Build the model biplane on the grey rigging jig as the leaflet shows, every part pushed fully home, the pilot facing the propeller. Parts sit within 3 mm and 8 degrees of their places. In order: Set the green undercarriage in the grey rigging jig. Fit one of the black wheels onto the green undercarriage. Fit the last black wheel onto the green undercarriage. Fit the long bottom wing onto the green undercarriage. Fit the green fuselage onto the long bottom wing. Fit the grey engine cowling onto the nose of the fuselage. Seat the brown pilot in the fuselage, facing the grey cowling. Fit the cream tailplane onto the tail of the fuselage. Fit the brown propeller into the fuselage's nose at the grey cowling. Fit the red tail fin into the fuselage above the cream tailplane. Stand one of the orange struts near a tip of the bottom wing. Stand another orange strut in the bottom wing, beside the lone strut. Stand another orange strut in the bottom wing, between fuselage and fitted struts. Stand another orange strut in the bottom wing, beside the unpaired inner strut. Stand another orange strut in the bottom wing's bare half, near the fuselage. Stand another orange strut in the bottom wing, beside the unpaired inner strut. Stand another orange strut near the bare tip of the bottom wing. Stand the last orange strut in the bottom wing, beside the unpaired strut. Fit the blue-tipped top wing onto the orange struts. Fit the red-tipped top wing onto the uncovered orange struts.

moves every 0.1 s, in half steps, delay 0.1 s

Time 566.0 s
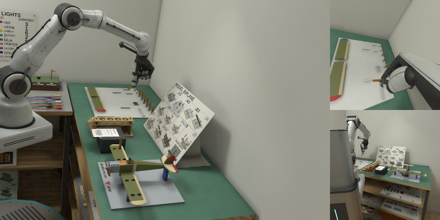C522 R481655706482598489534517593000t521557676i524577678m509564589r486561579l469560572e406561619

R499500419476528518500
R500500418475528517500
R499502419476530516500
R499502419477530514500
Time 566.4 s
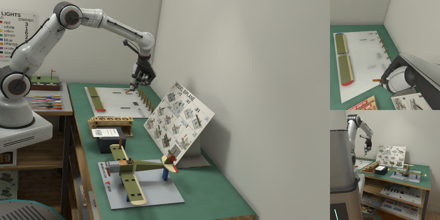C522 R480655687466592479550536579000t521557676i524577678m509564589r486561579l469560572e406559616

R497502418476530513500
R497502421476530510500
R497502424476530507500
R497500424476530507500
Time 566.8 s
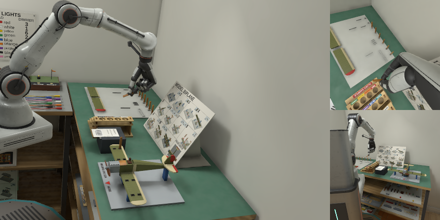C522 R480655670453585475563552558000t521557676i524577678m509564589r486561579l469560572e405558612

R497500424475532506500
R497502426476530504500
R497502426475530503500
R497500426475532503500
